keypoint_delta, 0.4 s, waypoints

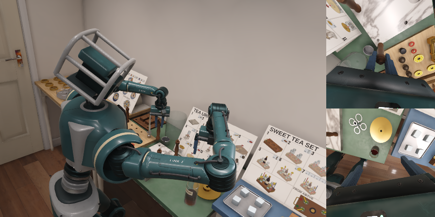R 242 621 819, 0 100 1, 96 0 -29, 110. L 30 737 1227, -1 100 0, -100 -1 2, 23. Base. Camera 907, 3 45 89, 100 -7 0

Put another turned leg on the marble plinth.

R500501500 L515514494524500499479499500
